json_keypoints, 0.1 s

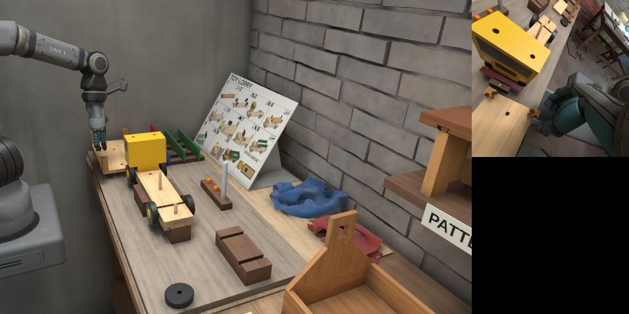R 323 165 140, 12 34 -93, -30 -88 -36, 32, tips 13 17 105, 20 62 106, 5 62 105. Camera 147 -914 576, 45 79 -41, 88 -47 6
{"arm": {"points": [308.3, 124.4, 251.4, 330.4, 188.5, 149.0, 314.6, 142.4, 130.1], "thumb": [12.9, 17.0, 104.9], "index": [19.9, 61.8, 105.5], "middle": [5.2, 61.9, 105.4]}}

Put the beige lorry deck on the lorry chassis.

{"arm": {"points": [300.3, 127.0, 225.7, 329.8, 189.9, 124.4, 309.6, 145.8, 104.7], "thumb": [13.0, 17.1, 104.8], "index": [20.0, 61.6, 105.4], "middle": [5.1, 61.8, 105.4]}}
